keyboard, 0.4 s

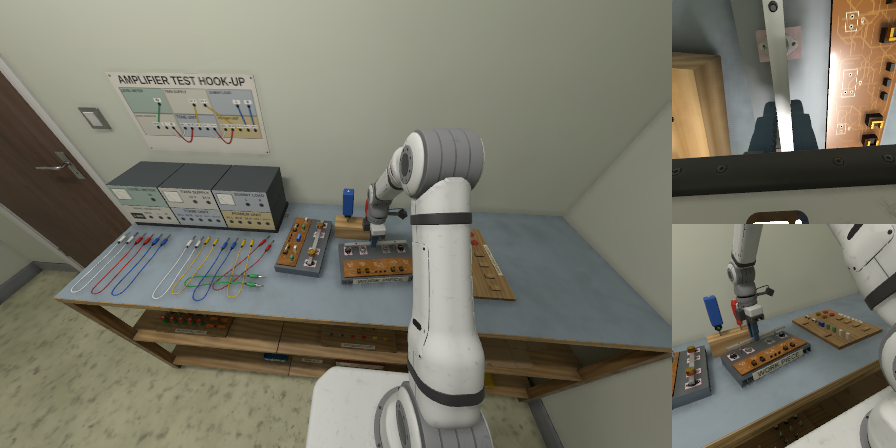R 141 638 578, 0 100 0, 6 0 -100, 13. Base. Camera 717, 0 68 73, 100 0 0

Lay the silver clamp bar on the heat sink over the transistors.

> f16 x7
